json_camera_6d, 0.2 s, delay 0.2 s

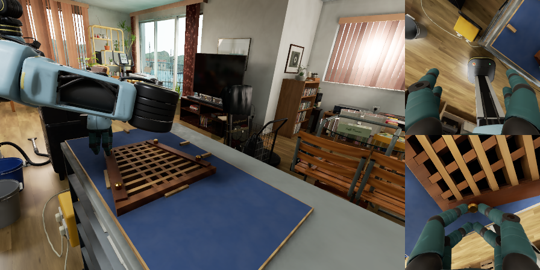R -338 51 675, -7 93 35, 25 36 -90, 14, tips 18 -14 131, 19 16 131, -19 7 128, -19 -6 128. L -652 -209 714, -8 93 35, 97 16 -20, 112, tips 19 66 131, 19 -66 131, -19 -66 131, -19 66 131. Base. Camera 372, 8 -93 -35
{"right": {"position": [-0.338, 0.051, 0.675], "rotation": [0.965, -0.024, 0.263, 0.254, 0.356, -0.899], "gripper": 0.014, "thumb": [0.018, -0.014, 0.131], "index": [0.019, 0.016, 0.131], "middle": [-0.019, 0.007, 0.128], "ring": [-0.019, -0.006, 0.128]}, "left": {"position": [-0.652, -0.209, 0.714], "rotation": [0.248, -0.322, 0.914, 0.965, 0.163, -0.205], "gripper": 0.112, "thumb": [0.019, 0.066, 0.131], "index": [0.019, -0.066, 0.131], "middle": [-0.019, -0.066, 0.131], "ring": [-0.019, 0.066, 0.131]}, "base": [0.000, 0.000, 0.000]}

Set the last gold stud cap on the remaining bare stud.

{"right": {"position": [-0.338, 0.048, 0.674], "rotation": [0.964, -0.024, 0.263, 0.254, 0.356, -0.899], "gripper": 0.024, "thumb": [0.018, -0.019, 0.131], "index": [0.019, 0.020, 0.131], "middle": [-0.019, 0.014, 0.129], "ring": [-0.019, -0.014, 0.129]}, "left": {"position": [-0.652, -0.209, 0.714], "rotation": [0.248, -0.323, 0.913, 0.965, 0.163, -0.205], "gripper": 0.112, "thumb": [0.019, 0.066, 0.131], "index": [0.019, -0.066, 0.131], "middle": [-0.019, -0.066, 0.131], "ring": [-0.019, 0.066, 0.131]}, "base": [0.000, 0.000, 0.000]}
